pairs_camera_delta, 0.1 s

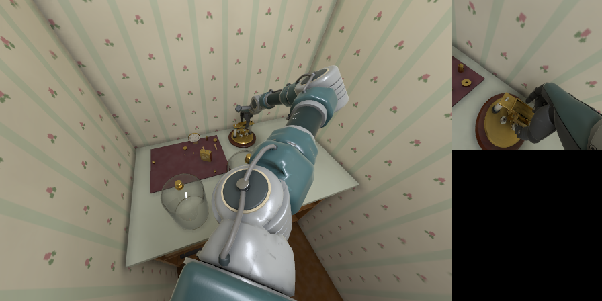R 109 -161 888, -1 66 75, -32 -71 62, 34, tips 15 13 124, 15 80 125, 6 44 74, -10 40 66, -21 39 60. Base. Head -73 49. Camera 697, 0 -66 -75

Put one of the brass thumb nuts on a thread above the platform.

position x=-5 y=-14 z=-16 rotation rx=-0.1 ry=+0.1 rz=-0.1 grip=-1 thumb thumb_x=+0 thumb_y=+0 thumb_z=+0 index index_x=+0 index_y=+0 index_z=+0 middle middle_x=+0 middle_y=+0 middle_z=+0 ring ring_x=+0 ring_y=+0 ring_z=+0 little little_x=+0 little_y=+1 little_z=-1 | base forward=+0 left=+0 turn_left=+0.0
